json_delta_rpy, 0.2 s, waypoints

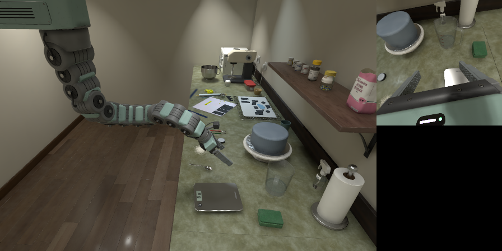R 719 25 1109, 66 16 -73, 22 -97 -1, 110. Base. Camera 600 -779 1727, -6 86 -50, 100 7 0

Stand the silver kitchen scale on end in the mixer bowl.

{"arm": {"position": {"x": 3.8, "y": -40.2, "z": -36.0}, "rotation": {"roll": -0.5, "pitch": -0.1, "yaw": -4.0}}, "base": {"forward": 0.0, "left": 0.2, "turn_left": 0.0}}
